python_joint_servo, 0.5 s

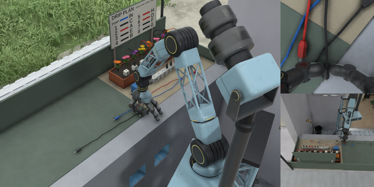R joints 34 30 4 116 3 37 134, 553 -269 928, -3 9 -100, -97 -23 0, 6, tips 0 -17 157, 30 115 164, 0 13 159, -30 108 170. Torso joints 517. Camera -88 957 2276, 36 -67 -65, -88 -47 0
arm.servo_j([0.590, 0.531, 0.071, 2.029, 0.050, 0.651, 2.345])
arm.gripper.move(0.006)
arm.move_thumb(0.000, -0.017, 0.157)
arm.move_index(0.030, 0.115, 0.164)
arm.move_middle(0.000, 0.013, 0.159)
arm.move_ring(-0.030, 0.108, 0.170)
torso.move(0.517)

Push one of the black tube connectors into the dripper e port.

arm.servo_j([0.555, 0.324, 0.036, 2.020, -0.051, 0.648, 2.348])
arm.gripper.move(0.000)
arm.move_thumb(0.000, -0.001, 0.148)
arm.move_index(0.030, 0.100, 0.173)
arm.move_middle(0.000, -0.013, 0.142)
arm.move_ring(-0.030, 0.099, 0.175)
